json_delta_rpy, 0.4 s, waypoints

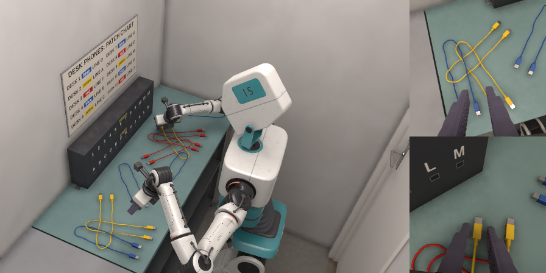R 559 -327 17, 38 -43 -82, -75 -66 0, 28. L 399 348 206, 40 -8 -91, -21 -98 -1, 28. Camera -20 1265 1472, 16 -73 -66, -94 -31 12

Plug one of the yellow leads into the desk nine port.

{"right": {"position": {"x": -0.1, "y": 0.2, "z": -0.1}, "grip": 0.00}}
